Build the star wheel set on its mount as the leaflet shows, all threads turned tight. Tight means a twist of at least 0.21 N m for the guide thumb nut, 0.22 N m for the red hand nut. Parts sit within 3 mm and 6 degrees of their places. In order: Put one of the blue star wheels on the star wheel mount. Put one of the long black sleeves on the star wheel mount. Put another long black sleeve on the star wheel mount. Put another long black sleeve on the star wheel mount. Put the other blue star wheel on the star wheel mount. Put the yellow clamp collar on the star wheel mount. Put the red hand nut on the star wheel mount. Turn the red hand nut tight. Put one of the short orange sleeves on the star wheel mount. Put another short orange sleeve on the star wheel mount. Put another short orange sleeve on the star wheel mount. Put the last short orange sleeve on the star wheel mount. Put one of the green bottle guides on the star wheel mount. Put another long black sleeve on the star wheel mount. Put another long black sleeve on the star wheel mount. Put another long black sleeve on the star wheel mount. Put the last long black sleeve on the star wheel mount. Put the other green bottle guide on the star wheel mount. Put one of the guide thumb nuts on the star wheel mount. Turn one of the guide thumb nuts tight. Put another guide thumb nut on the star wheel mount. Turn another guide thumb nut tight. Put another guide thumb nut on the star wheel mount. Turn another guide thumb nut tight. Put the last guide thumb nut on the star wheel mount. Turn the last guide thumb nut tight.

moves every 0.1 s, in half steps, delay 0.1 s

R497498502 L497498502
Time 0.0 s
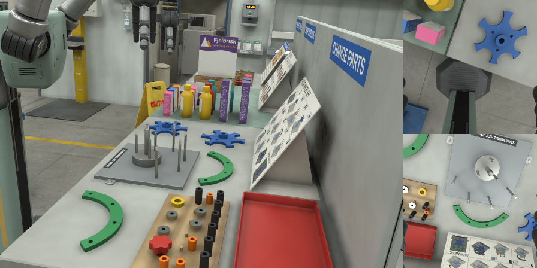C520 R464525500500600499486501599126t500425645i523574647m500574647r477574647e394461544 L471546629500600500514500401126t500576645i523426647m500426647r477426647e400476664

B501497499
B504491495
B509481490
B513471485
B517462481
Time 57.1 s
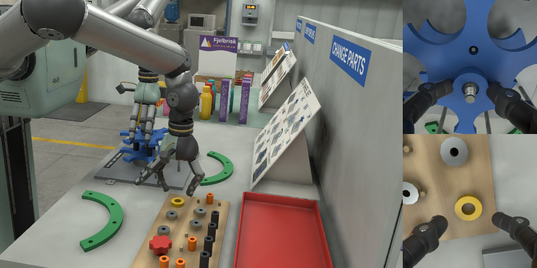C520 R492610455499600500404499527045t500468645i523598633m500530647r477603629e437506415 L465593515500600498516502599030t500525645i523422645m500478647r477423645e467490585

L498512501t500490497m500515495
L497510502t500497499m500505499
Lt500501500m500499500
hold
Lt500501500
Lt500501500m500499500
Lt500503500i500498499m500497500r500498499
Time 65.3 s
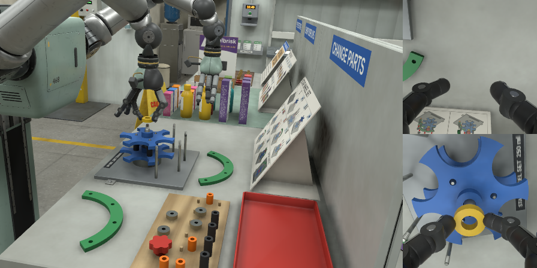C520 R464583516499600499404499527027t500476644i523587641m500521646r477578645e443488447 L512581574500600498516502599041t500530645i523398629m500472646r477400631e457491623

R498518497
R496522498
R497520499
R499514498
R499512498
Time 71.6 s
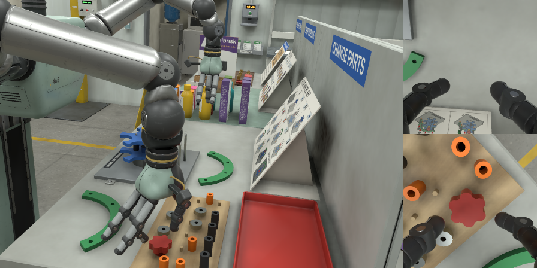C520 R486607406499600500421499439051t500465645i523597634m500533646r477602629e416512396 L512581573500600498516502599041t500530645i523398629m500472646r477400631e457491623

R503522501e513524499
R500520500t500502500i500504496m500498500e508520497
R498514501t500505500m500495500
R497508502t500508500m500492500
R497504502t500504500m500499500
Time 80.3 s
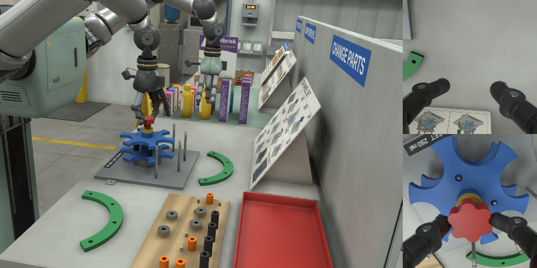C520 R464584516501600501558499582038t500472644i523578645m500527646r477579645e444490445 L512581574500600498516502599041t500530645i523398629m500472646r477400631e457491623

R498500497500568500500t500503499m500495499
R498500497500526500500t500499500m500501500
R498500497500506500500
Rt500499500m500501500
Rt500499500
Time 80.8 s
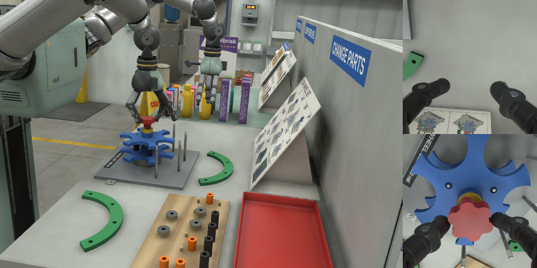C520 R464584515500600500586499551041t500470645i523578645m500529646r477579645e446492445 L512581574500600498516502599041t500530645i523398629m500472646r477400631e457491623

Rt500497500i500502499m500503500r500502499
Rt500495500m500504500
Rt500496500i500504498r500504498
R497500499500494500500i500513493r500513493
R496498500500458500500i500516491r500516490
R496496500499416503500i500513492r500515489
R496496500499398503500i500511492e488482507
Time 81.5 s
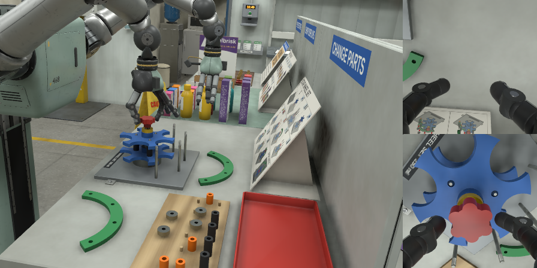C520 R464584515500600500573500568050t500466644i523592637m500533646r477593637e446492445 L512581574500600498516502599041t500530645i523398629m500472646r477400631e457491623

R497498499500390500500i500508494r500507494
R497498499502390499500
R499498498502390499500i500503498r500506495e490482506
R499498498500390500500t500499500r500506495
R496500498500392500500r500506495
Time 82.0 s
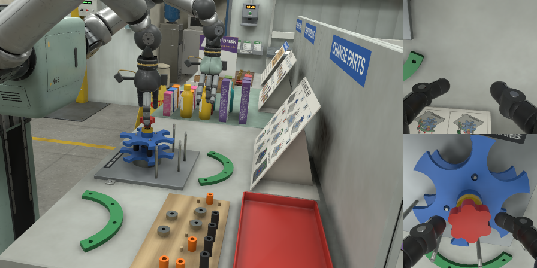C520 R464584516499600500479499598050t500466644i523602630m500533646r477597634e442487447 L512580574500600498516502599041t500530645i523398629m500472646r477400631e457491623

R497500499500392500500e486482508
R499498498502390499500i500502498
R497498499502390499500
R496498498500392500500e487480513
R496498498499390498500
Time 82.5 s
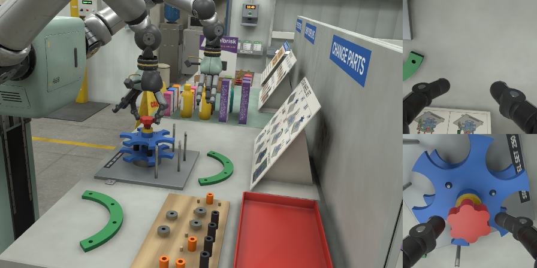C520 R464584516499600501406499533050t500465644i523601631m500533646r477603629e439482449 L512581574500600498516502599041t500530645i523398629m500472646r477400631e457491623

R497498499502388499500
R497500499502392499500e486482511
R499498498500390500500
R497498499500392500500
R497498499502392499500e485484514
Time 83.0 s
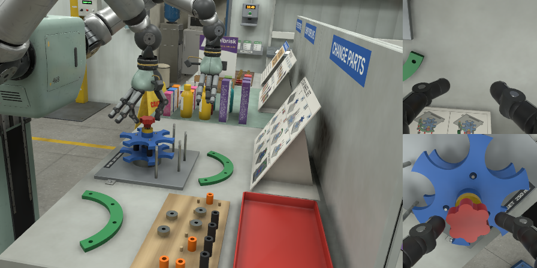C520 R464584516499600500423499436050t500465644i523601631m500533646r477603629e435476453 L512581574500600498516502599041t500530645i523398629m500472646r477400631e457491623

R496500498502392499500
R496498498502392499500
R497498499500390500500e483484518
R499498498500392500500
R499498498502392499500e482484521
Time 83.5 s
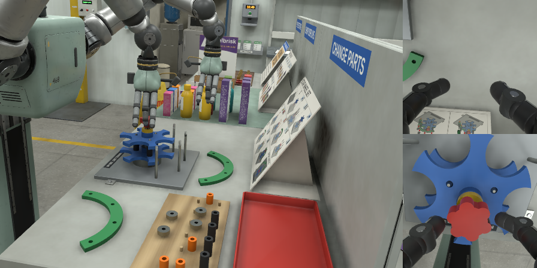C520 R464584516499600500516500401050t500465644i523601631m500533646r477603629e430472457 L512581574500600498516502599041t500530645i523398629m500472646r477400631e457491623

R497498499502392499500
R496498498502392499500
R496500498502396499500t500501500i500502498m500499500
R496500498500430500500t500504500m500495500
R496498498500472500500t500508500m500492500
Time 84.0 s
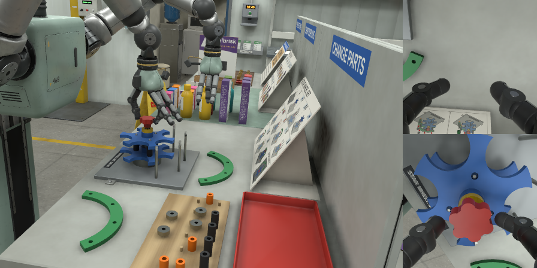C520 R464584516499600501591501458050t500465644i523600631m500533646r477603629e425467461 L512581574500600498516502599041t500530645i523398629m500472646r477400631e457491623

R499498498m500494500
Rt500501500i500502498m500496499r500499501
Rt500503499i500499501m500491497r500497503
Rt500507498i500496503m500485496r500493506
R497498499500506500500i500494505r500492506e499498506
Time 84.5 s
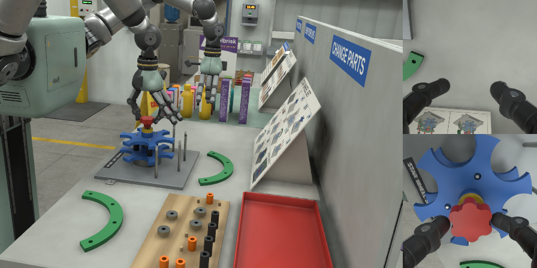C520 R464584516499600500593501463040t500471644i523599633m500529646r477601631e425467462 L512581574500600498516502599041t500530645i523398629m500472646r477400631e457491623

R497498499500544500500t500510498i500493505m500483496r500493506
R496498500500590500500i500493505r500494505
R497498499500614500500i500494504r500493504
R497498499500616500500i500494504r500495503e520518483
R497498499498614501500i500495503r500498501
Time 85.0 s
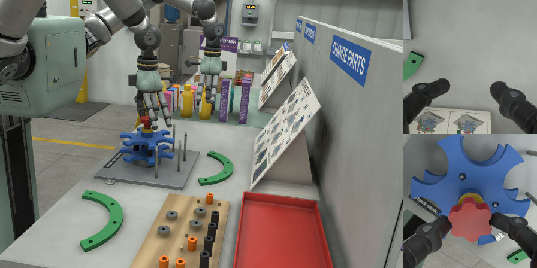C520 R464584516499600501549501413039t500472644i523589639m500528646r477588640e427469459 L512581574500600498516502599041t500530645i523398629m500472646r477400631e457491623

R496498498498614501500
R498498497500618500500
R498498497500616500500i500497501e519518486
R498498497498614501500
R498500497498616501500i500497501
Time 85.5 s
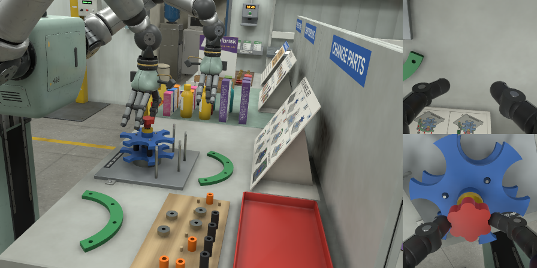C520 R464584516499600501447500415038t500471645i523584643m500527646r477584643e432474454 L512581574500600498516502599041t500530645i523398629m500472646r477400631e457491623

R498500497500618500500i500496502e518522487
R498498497500618500500i500495502
R497498495498616501500
R497500495498614501500e517520494
R495500496498614501500
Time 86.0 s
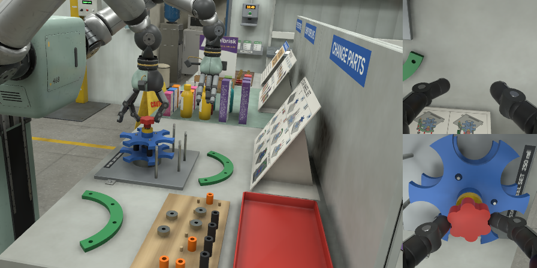C520 R464584516500600501400499509039t500471645i523578645m500527646r477584643e437480450 L512581574500600498516502599041t500530645i523398629m500472646r477400631e457491623

R495498496498616501500
R495500496500616500500e515520490
R495500496500614500500
R495498496501614502500
R495498496501616502500e514520492
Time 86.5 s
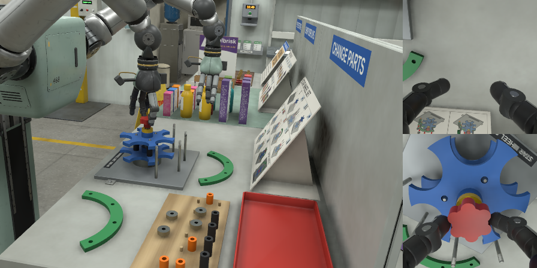C520 R464584516500600500462500592039t500471645i523577645m500527647r477584643e441485448 L512581574500600498516502599041t500530645i523398629m500472646r477400631e457491623

R493500497498616501500
R493500497498618501500
R494498499500614500500e512520493
R494500499500612500500t500508498m500487497r500504497
R494498499500572500500t500503499m500495499r500502499
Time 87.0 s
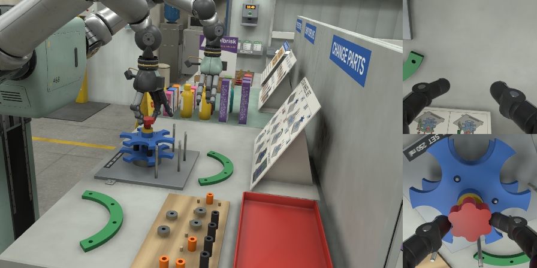C520 R464584515500600500564500577039t500472645i523577645m500528647r477584643e445490446 L512581574500600498516502599041t500530645i523398629m500472646r477400631e457491623

R494498499500530500500t500499500m500500501r500501500
Rm500501500
Rt500499500
R497500499t500498500m500500499r500499500
Rt500497500i500505498m500501499r500503498
Rt500495500m500503499r500502499
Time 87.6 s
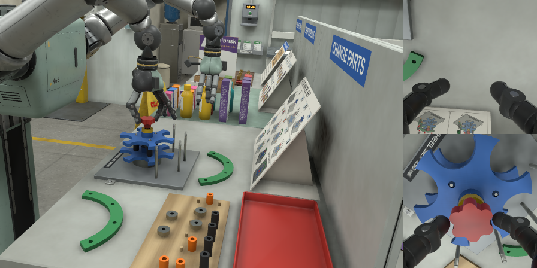C520 R464584516499600500580501560043t500470645i523577645m500531647r477584643e446492446 L512581574500600498516502599041t500530645i523398629m500472646r477400631e457491623

Rm500504500r500501500
R497498499502498499500i500506497m500502500r500505497
R499498498502460499500i500513492r500508494e496492500
R499498498500414500500i500513491r500509494
R496498498500392500500i500513491r500506496e488482507
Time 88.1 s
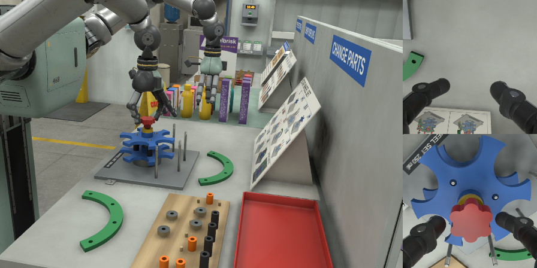C520 R464584516500600500565500576050t500466644i523590639m500534646r477590639e445491446 L512581574500600498516502599041t500530645i523398629m500472646r477400631e457491623

R497500499500384500500i500509493r500511491
R497498499500384500500i500507495r500508493e488482507
R499498498500382500500r500506495
R498498497500384500500i500502498r500504496e488480507
R497498499502384499500
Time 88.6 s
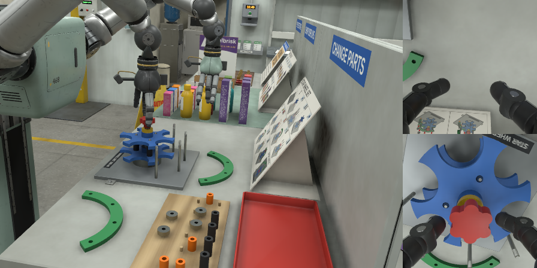C520 R464584516499600500463500593050t500466644i523602630m500534646r477601631e442486448 L512581574500600498516502599041t500530645i523398629m500472646r477400631e457491623

R497500499502384499500e486480508
R497500499500384500500
R496498498500384500500
R499498498500384500500e484480512
R497498499502382499500
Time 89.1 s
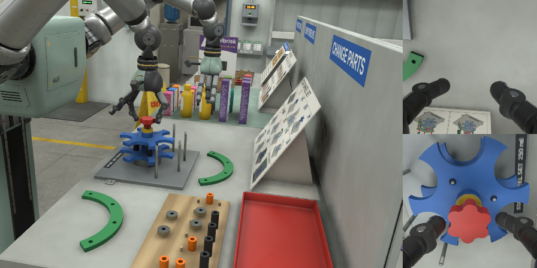C520 R464584516499600500400499509050t500466644i523602629m500534646r477602629e438481450 L512581574500600498516502599041t500530645i523398629m500472646r477400631e457491623

R497498499502386499500
R496498498500386500500e483480515
R498500497500382500500
R497498499502384499500
R497498499502384499500e482480516
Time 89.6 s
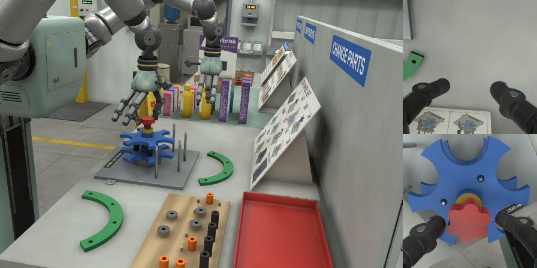C520 R464584516499600500446499416050t500466644i523602629m500534646r477602629e434475454 L512581574500600498516502599041t500530645i523398629m500472646r477400631e457491623

R496498498502384499500
R497498499502384499500
R497498499502382499500e482482521
R499498498502384499500
R496500498500384500500
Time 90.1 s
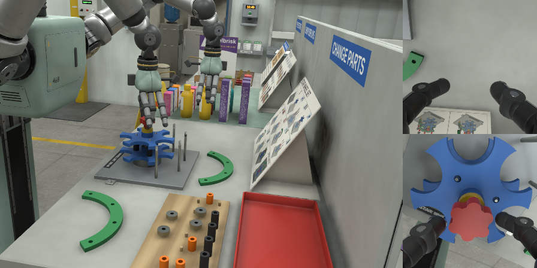C520 R464584516499600500550501414050t500466644i523602629m500534646r477602629e428470458 L512581574500600498516502599041t500530645i523398629m500472646r477400631e457491623

R496500498500386500500t500500501m500499500
R499498498502422499500t500504500m500496500e484490517
R499498498502468499500t500508500m500492500
R496498498t500505500m500490500
Rt500505500m500499500
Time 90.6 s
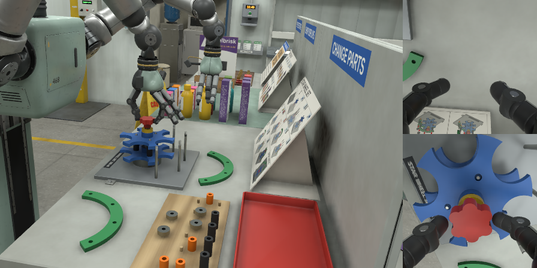C520 R464584516499600500594501465042t500470645i523602629m500530647r477602629e424467463 L512581574500600498516502599041t500530645i523398629m500472646r477400631e457491623

Rt500501500m500498500
Rt500505499i500498502m500492498r500499501
R497498499500504500500t500508498i500495504m500484496r500497503
R497500499500540500500t500510497i500494505m500481494r500494505
R497500499500586500500i500494505m500482495r500494505
R496498498500610500500t500510497i500494505m500482495r500494505
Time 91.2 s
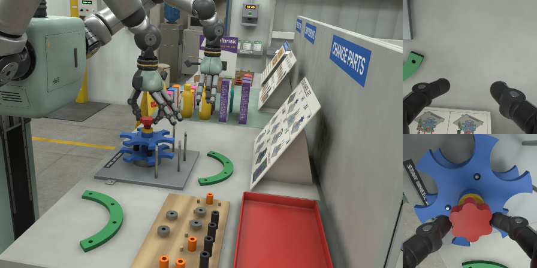C520 R464584516499600500589501454039t500472645i523598632m500529647r477600631e425467462 L512581574500600498516502599041t500530645i523398629m500472646r477400631e457491623

R496498498498616501500i500493505r500494505
R498498497498618501500i500493504r500493505e521516485
R498498497500616500500t500511497i500493504r500493504
R496498498500618500500i500493504r500493504
R498498497500618500500i500493504r500493504e519520486
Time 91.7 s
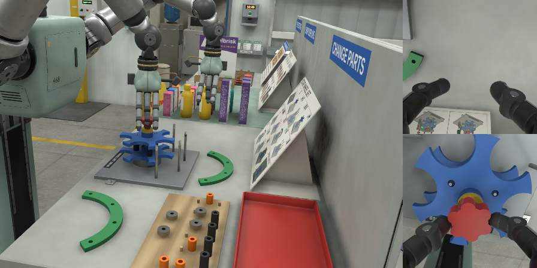C520 R464584516499600500503500400038t500471645i523588639m500528646r477590639e430472456 L512581574500600498516502599041t500530645i523398629m500472646r477400631e457491623

R498498497498616501500i500493504r500493504
R496498498498616501500i500493503r500493504
R498498497500616500500e519520488
R498500497500618500500
R495498496498616501500
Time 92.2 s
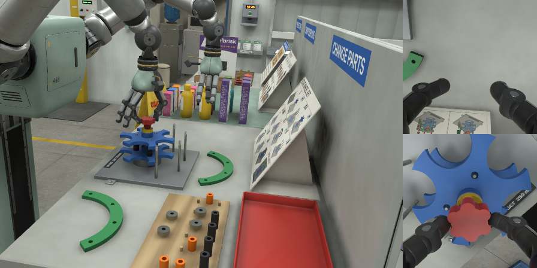C520 R464584516499600501412500452038t500471645i523578645m500527646r477580644e435477452 L512581574500600498516502599041t500530645i523398629m500472646r477400631e457491623

R497498495498614501500e516520492
R497500495498616501500
R495498496500616500500
R495498496500616500500e514520492
R495500496498614501500
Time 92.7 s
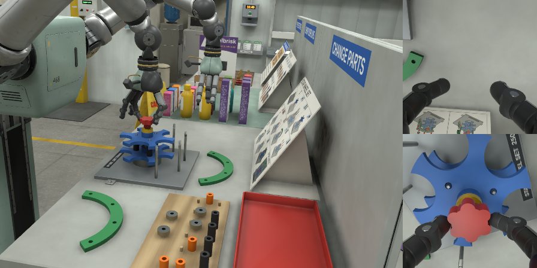C520 R464584516500600500417500556038t500471645i523577645m500527646r477579645e440483449 L512581574500600498516502599041t500530645i523398629m500472646r477400631e457491623

R495498496499616503500
R495498496501616502500e514520492
R495498496500614500500
R493498497500616500500
R494498499500614500500e513520494
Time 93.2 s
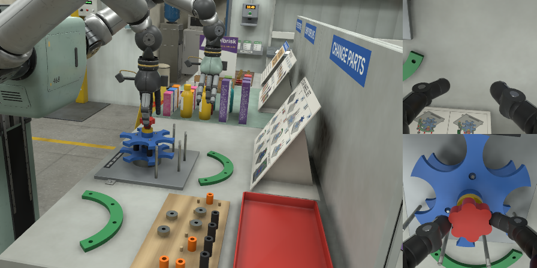C520 R464584516499600500511500599038t500472644i523577645m500528647r477579645e443488447 L512581574500600498516502599041t500530645i523398629m500472646r477400631e457491623

R494500499500614500500t500509498m500485496r500499500
R496498500500578500500t500504499m500494499
R497498499500532500500t500499500m500499500r500501500
R497498499500506500500m500501500r500501500
Rt500499500
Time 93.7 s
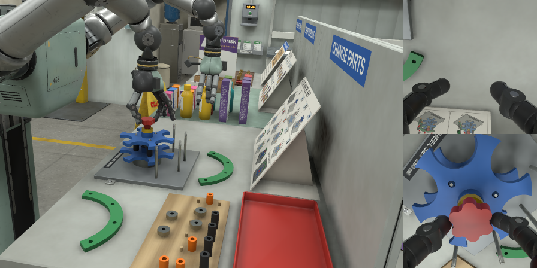C520 R464584515499600500578500562040t500472645i523577645m500529647r477579645e446492445 L512581574500600498516502599041t500530645i523398629m500472646r477400631e457491623

R497500499500500500500t500499500
Rt500497500i500503499m500501500r500503499
Rt500494500m500504500
Rt500495500r500502499
R497498499500494500500t500497500i500507496m500502500r500506496
R496498498500456500500i500513492r500509494e492490503
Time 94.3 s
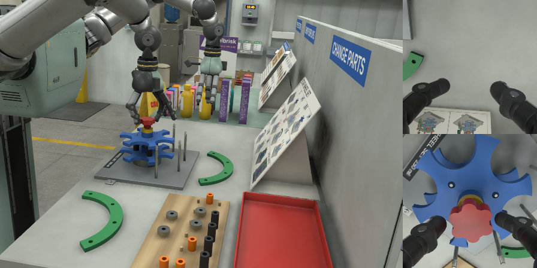C520 R464585516499600500578501563050t500466645i523580644m500534647r477582644e446492445 L512581574500600498516502599041t500530645i523398629m500472646r477400631e457491623

R496498498500412500500i500514492r500512493
R497498499502388499500i500511493r500513491
R497498499502384499500i500509494r500511491e490480506
R499498498500384500500i500508494r500508494
R499498498500386500500e487480510
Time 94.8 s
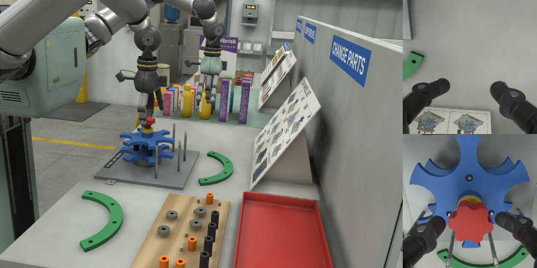C520 R464584516499600500501500600050t500466645i523598633m500534647r477599632e444488446 L512580574500600498516502599041t500530645i523398629m500472646r477400631e457491623

R499500498500384500500
R497498499502382499500i500501499r500501499
R496498498502386499500e486480508
R496498498500384500500
R497500499500382500500
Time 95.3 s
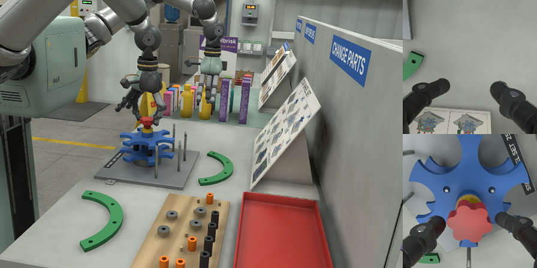C520 R464584515499600500412499547050t500466645i523601630m500534647r477602630e440483449 L512581574500600498516502599041t500530645i523398629m500472646r477400631e457491623

R497500499502382499500i500502498e484482512
R497498499502384499500
R496498498502382499500
R496498498502386499500e483480515
R499498498500384500500
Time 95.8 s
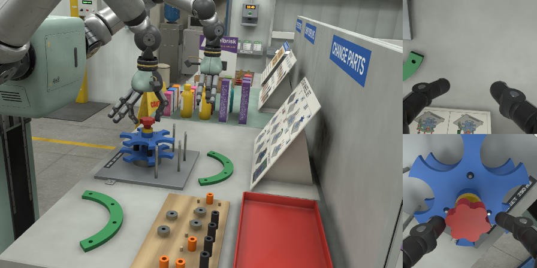C520 R464585516499600501418499443050t500466645i523601631m500534647r477602629e436478452 L512581574500600498516502599041t500530645i523398629m500472646r477400631e457491623

R499498498499382498500
R497498499502382499500e483482515
R497498499502384499500
R497498499502384499500
R496500498502382499500e482484521
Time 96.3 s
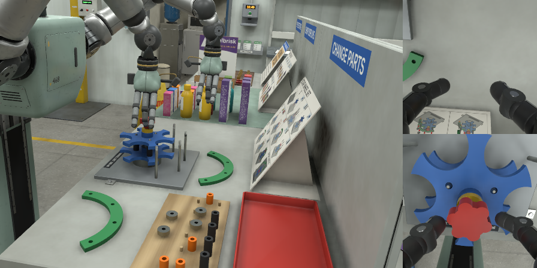C520 R464584516499600500514500401050t500466645i523601631m500534647r477602629e431472457 L512581574500600498516502599041t500530645i523398629m500472646r477400631e457491623

R496500498500386500500
R497498499500384500500
R497498499502388499500t500501501i500502498m500498500
R498498497502428499500t500504501m500495500e488490515
R498498497500470500500t500508500m500492500
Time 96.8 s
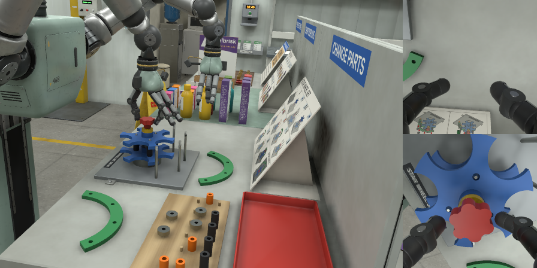C520 R464585516499600500593501462049t500466645i523601631m500533647r477602629e426468462 L512581574500600498516502599041t500530645i523398629m500472646r477400631e457491623

Rt500505500m500495500
Rt500506500m500500499
Rt500502500m500496499
Rt500506498i500501499m500489497r500498502
R497500499500506500500t500509497i500497502m500483496r500494505
R497500499500546500500t500511497i500494505m500481495r500494505
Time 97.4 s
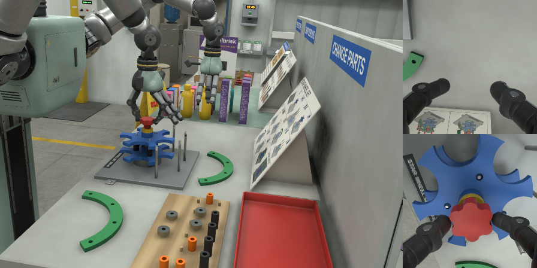C520 R464584516499600500595501468040t500472645i523600631m500530647r477602630e425467463 L512581574500600498516502599041t500530645i523398629m500472646r477400631e457491623

R497498499500590500500i500494505r500494505
R497498499500612500500i500495503r500494505
R497498499500616500500i500496503r500493505e519518481
R499498498500616500500i500497502r500493505
R498498497500616500500i500495503r500494504
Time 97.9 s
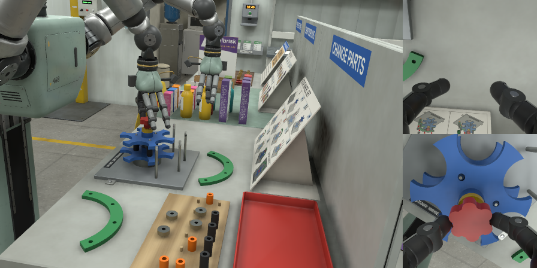C520 R464585516499600500545501411038t500472645i523591639m500528646r477593637e429470459 L512581574500600498516502599041t500530645i523398629m500472646r477400631e457491623

R498498497500616500500i500498501r500495503e521520485
R498500497498616501500i500498501
R498500497498614501500i500497502r500497501
R498498497500618500500i500496502r500497501e518520487
R497498495500616500500m500484496r500496502
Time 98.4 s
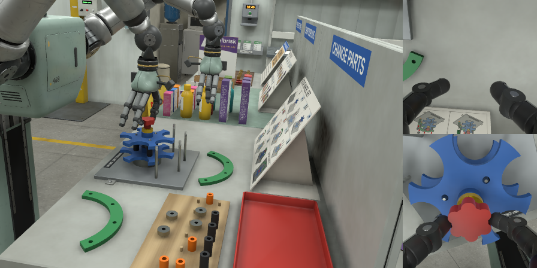C520 R464585516499600500441500419038t500471645i523587641m500527646r477585642e434476454 L512581574500600498516502599041t500530645i523398629m500472646r477400631e457491623

R495500496498616501500r500495502
R495500496498618501500i500498501r500495502e518522491
R497500495498614501500i500497501
R495500496498616501500
R495500496500616500500i500497501e515520490
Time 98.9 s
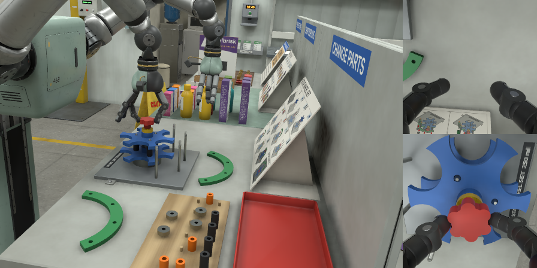C520 R464585516499600500401499514038t500471645i523582644m500527647r477578645e438481450 L512581574500600498516502599041t500530645i523398629m500472646r477400631e457491623

R495500496500616500500i500497501
R495500496500616500500
R495500496499616503500e515520493
R493500497501616502500
R493500497500616500500
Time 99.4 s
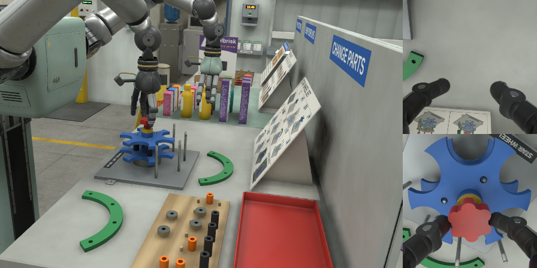C520 R464585516499600500467499594038t500471645i523578645m500528647r477578645e442486447 L512581574500600498516502599041t500530645i523398629m500472646r477400631e457491623

R493500497500616500500e513520494
R494498499500616500500
R494500499500612500500t500509497m500486496
R494500499501572502500t500503499m500494499
R494498499501530502500t500499500m500499500
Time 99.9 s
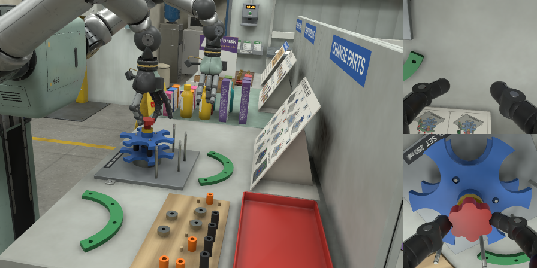C520 R464585515500600500567500574038t500472645i523578645m500528647r477578645e446492446 L512581574500600498516502599041t500530645i523398629m500472646r477400631e457491623

R496498500m500500499
Rt500499500m500500499
R497500499t500498500m500500499
Rt500497500m500502500
Rt500494500i500507497m500504500r500507497
Rt500495500i500516491r500515492
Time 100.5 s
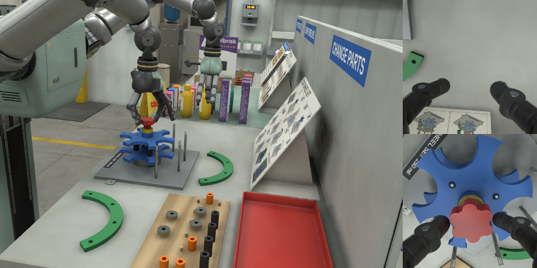C520 R464585516499600500577500564044t500470645i523578645m500531646r477578645e446493445 L512581574500600498516502599041t500530645i523398629m500472646r477400631e457491623

R497498499500474500500i500516490m500502500r500516490e496490505
R497498499500428500500i500515490r500513491
R499498498499396498500i500511492m500499500r500511492
R498500497502386499500e487482506
R498498497502382499500i500504497r500504496
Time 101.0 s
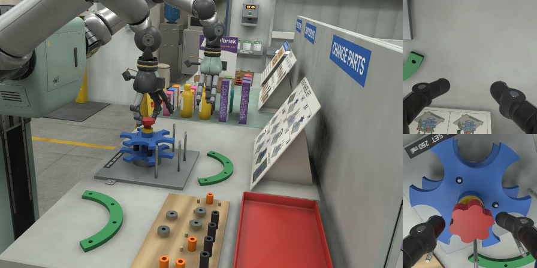C520 R464585516499600500540500592051t500465645i523598633m500534646r477598633e445490446 L512581574500600498516502599041t500530645i523398629m500472646r477400631e457491623

R496498498500382500500
R497498499500382500500i500501499r500501499e489480512
R498498501500382500500r500502498
R499498498502384499500
R496500498502382499500i500503497r500504496e486482508
